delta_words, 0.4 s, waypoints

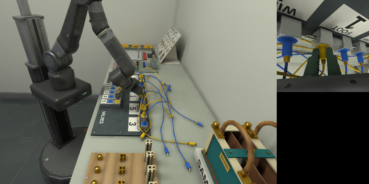R 38 515 818, 54 69 47, -66 -1 75, 12. Camera 570, 2 53 85, 100 -4 0

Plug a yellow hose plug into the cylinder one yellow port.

R up 1 away 1 tipaway 0 open 15
